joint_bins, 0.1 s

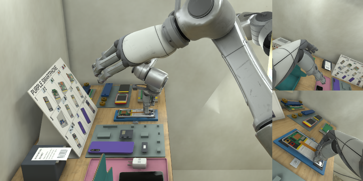R joints 73 63 -93 104 -123 94 -28, 550 -363 23, 13 -4 -99, 5 -100 5, 0, tips 18 40 122, 19 60 123, 7 47 77, -11 44 69. L joints 43 64 -4 131 65 -84 104, 612 264 442, 33 -71 -62, -89 -45 5, 104, tips 9 10 133, 25 -112 135, 7 -113 135, -11 -113 131. Torso joints 722. Base. Camera 580 985 653, 1 -93 -36, -100 1 -4

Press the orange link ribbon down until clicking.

128 128 128 128 128 128 128 0 128 129 127 128 127 127 128 128 127 128 128 127 128 128 128 128 128 128 128 255 128 128 128 128 128 128 128 128 128 128 128 128 128 128 128 128
